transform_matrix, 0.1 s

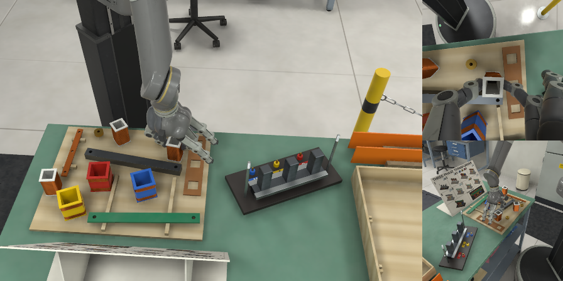R 446 -209 868, -11 18 -98, 86 52 0, 33, tips 0 -29 175, 30 107 170, 0 27 177, -30 106 170. Base. Camera 1080 -723 1795, -46 48 -75, 72 70 1
matrix: -0.506 0.856 -0.105 0.446 0.837 0.517 0.180 -0.209 0.209 0.003 -0.978 0.868; gripper: 0.033; thumb: 0.000 -0.029 0.175; index: 0.030 0.107 0.170; middle: 0.000 0.027 0.177; ring: -0.030 0.106 0.170
base: 0.000 0.000 0.000

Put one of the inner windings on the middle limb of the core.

matrix: -0.506 0.856 -0.105 0.447 0.837 0.517 0.180 -0.208 0.208 0.003 -0.978 0.870; gripper: 0.018; thumb: 0.000 -0.001 0.163; index: 0.030 0.099 0.175; middle: 0.000 -0.015 0.157; ring: -0.030 0.098 0.175
